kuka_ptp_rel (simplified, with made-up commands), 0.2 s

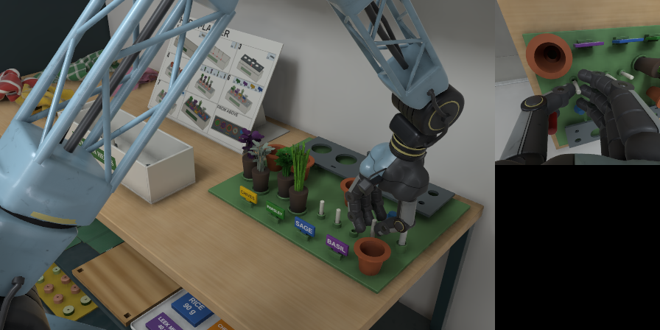R joints 41 36 4 101 14 45 -103, 626 -367 69, 13 17 -98, 56 80 21, 5, tips 0 -15 176, 30 9 177, 0 13 179, -30 9 177. Torso joints 504. Base. Camera -190 -374 662, 81 27 -51, 31 -95 0

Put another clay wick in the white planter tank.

PTP_REL {A1 -0.51, A2 -2.87, A3 0.25, A4 1.04, A5 -0.05, A6 1.97, A7 1.23}
GRIP(0.0)
